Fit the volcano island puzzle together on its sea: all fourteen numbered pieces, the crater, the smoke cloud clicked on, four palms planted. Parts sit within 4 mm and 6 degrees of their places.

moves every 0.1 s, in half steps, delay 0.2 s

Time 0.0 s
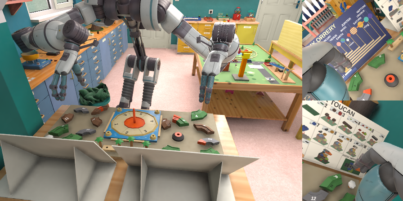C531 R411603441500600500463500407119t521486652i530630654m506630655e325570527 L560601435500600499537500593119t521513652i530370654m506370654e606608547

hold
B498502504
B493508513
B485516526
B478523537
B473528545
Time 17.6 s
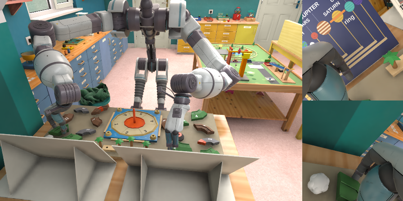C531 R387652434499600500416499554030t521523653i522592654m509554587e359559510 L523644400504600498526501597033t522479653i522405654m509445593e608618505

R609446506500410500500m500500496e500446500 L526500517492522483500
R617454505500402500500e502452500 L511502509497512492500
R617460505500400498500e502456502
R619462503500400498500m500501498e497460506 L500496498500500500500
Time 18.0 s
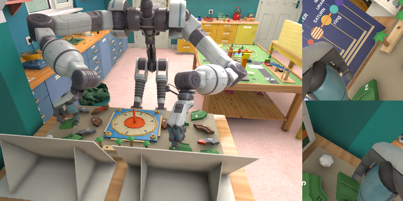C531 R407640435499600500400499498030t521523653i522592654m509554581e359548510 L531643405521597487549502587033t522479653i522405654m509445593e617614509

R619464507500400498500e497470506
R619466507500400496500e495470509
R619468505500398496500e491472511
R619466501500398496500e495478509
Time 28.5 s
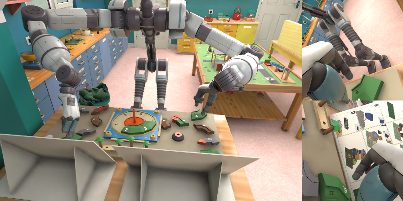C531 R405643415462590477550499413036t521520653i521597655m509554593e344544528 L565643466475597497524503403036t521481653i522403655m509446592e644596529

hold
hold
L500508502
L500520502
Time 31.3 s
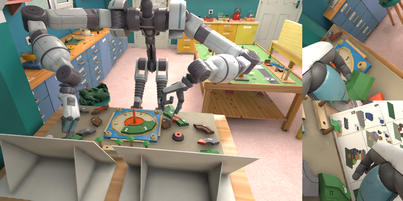C531 R405643415462590477550499413036t521520653i521597655m509554593e344544528 L521642460493597478596501473030t521477653i522409655m509445579e640603527

L410518490498440502500e426584482
L435522491496456502500e440560489
L461524496496474502500
L484520498
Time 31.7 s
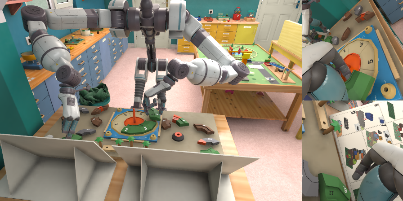C531 R405643415462590477550499413036t521520653i521597655m509554593e344544528 L502645458502597477598502518030t521477653i522409655m509444579e626618522

L496510500498496500500
hold
hold
R500508500 L494504499498500502500
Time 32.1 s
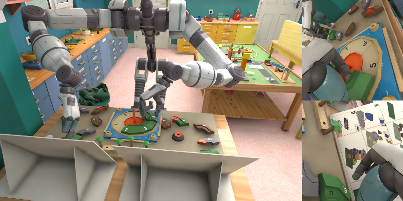C531 R405643415462590477550499413036t521520653i521597655m509554593e344544528 L499648457503597476596503526030t521477653i522409655m509444579e621623522

R500520500 L490508497
R502536498 L489510495
R500544498e509516487 L491508495498500500500
R500540500e507514489 L496506498
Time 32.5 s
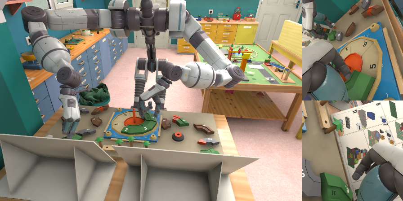C531 R405646415462590477550499413036t521520653i521597655m509554593e344546528 L497649457503597475596504526030t521477653i522409655m509444579e621624522

R500526500t500502500i500498500e503512494 L500506500t502490499i501509499
R500516502t500505500i500495500e502508498 Lt500497500i500503500
Re500502500 L498500498t500501500i500499500
R500500498t500504500i501495500
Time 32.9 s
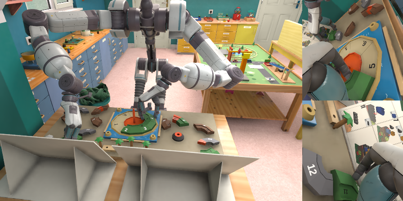C531 R405653415462590477550499413034t521521653i521596655m509554593e345549525 L497650457502597474596505526030t521477653i522409655m509444579e620625522

R500506502502500502500t500504500i501495500 Li500499500
Rt500502500i500497500 Lt501500500i500499500
Rt501507499i501493499m500500497 L500500500t500502500i500497500
Rt501512498i501488498m500499496 Lt500504500i500495500m500501504
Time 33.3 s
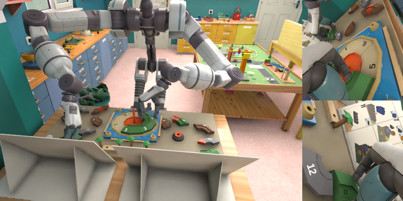C531 R405653415461589477550499413029t521524654i522592655m509554593e346549525 L496650456503597474596504526033t521480653i522408655m509444579e620625522

Rt501513498i501488498m500500496 Lt500504500m500500507
Rt501514498i502486498m500500496 Lt500501500m500500507
R500494500m500500496 L500494500m500500508
R502484502500502500500m500500496 L502484500m500500506
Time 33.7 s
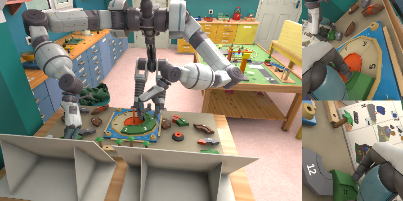C531 R405653415461589477550499413028t522525653i522591655m509554588e346549525 L496650457503597474596505526039t521483653i522403655m509445584e620625522

R513464509500518500500m500500496 L507466493502496500500m500501505
R528448519500538500500 L516452482502490500500i499499500
R546452531500562500500m500500496e532490460 L541458455504474502500
R557468540500580500500e559496431 L568472428508458503500
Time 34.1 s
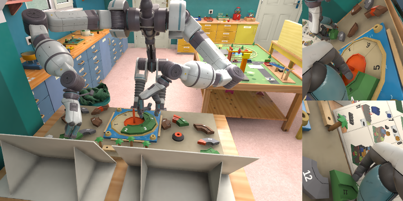C531 R407648416460590481542499409028t522525653i522591655m509554583e346548525 L497645456503597475596504529038t521482653i522403655m509446592e620624521

R563482543502592502500e579504413 L587486410511448505500
R563490543502598502500m500502498e596512405 L592494401509442505500
R562496547502600502500e599524411 L594502401509440505500
R562498549500600502500e598532421 L593502399507440505500
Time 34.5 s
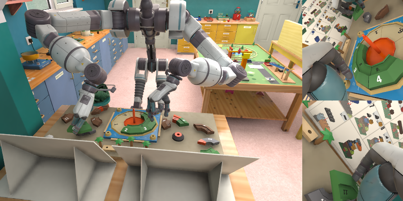C531 R418642426458590506484499401028t522525653i522591655m509554580e356547513 L512640440507598483582504557038t521482653i521402655m509446592e622621520

R562504551502598504500e602508426 L594508401507442507500
R562504549502598504500e609466432 L594506401505442508500m499500501
R560504552502600504500e608438442 L596510403505440508500
R558504552502600502500e594448455 L596508403503440508500
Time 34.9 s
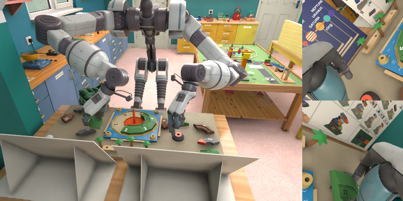C531 R432642438473591532423500437028t522525653i522591655m509556578e375551497 L532641419507600493550503587038t521482653i521402655m509446592e623620520

R556504552502600502500e571464470 L587508412501446508500
R554508554502600500500e536494484 L574506423501454506500
R552508555502596500500e517498492 L556506441498464502500
R550510553502592500500e498502500 L536502460498476500500
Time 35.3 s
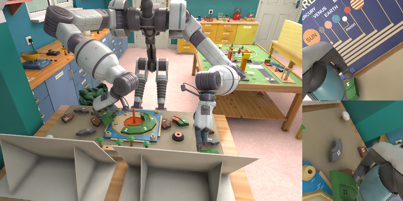C531 R446644449501591542400499504028t522525653i522591655m509556578e393541488 L552642400501600499510501599038t521482653i521402655m508446593e619620517

R545508545502578500500e487502506 L518502480498486500500
R534512538504560500500e514454500 L507502493
R523514528502544500500e546420495 Le500502502
R518510514500532500500e552424494
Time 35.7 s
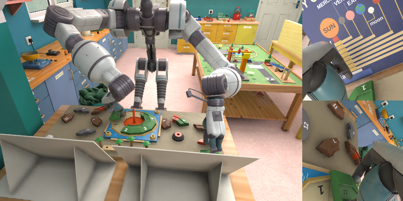C531 R457646460525591533421500561028t522525653i522591655m509556578e393541488 L559643393499600499494501600038t521482653i521402655m508446593e616620514

R509510509502520500500e532462496
Re514486498
hold
R498500500500500498500
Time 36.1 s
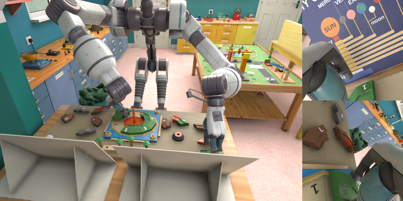C531 R461649463531591528434499576028t522525653i522591655m509556578e402528487 L559643393500600498494502600038t521482653i521402655m508446593e617620514

hold
hold
hold
R506504495498498502500e516494496 L500508500500502500500
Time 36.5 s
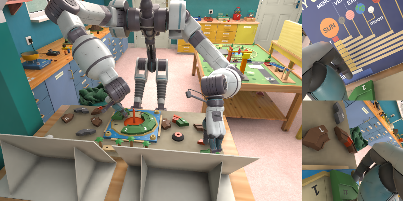C531 R460649463532591528435500576028t522525653i522591655m509556578e402527487 L559643393500600498494502600038t521482653i521402655m508446593e616621514

R511506491496498504500e525492493 L500520500500504500500
R513506491e523496493 L502536502
R509506495498500500500 L502546502500502498500
R502508500 L498542502
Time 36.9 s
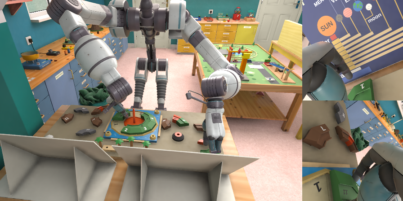C531 R461649461530592527434500575028t522525653i522591655m509556578e405527486 L559646393500600498496502600038t521482653i521402655m508446593e617621515

Rt502510498i501490498 L498522498t500498500i500502500
Rt500504500i500497500 L500514500t500495500i501505500
Rt500499500i500501500 Li501505500
R502498500 Lt500496500i500505500
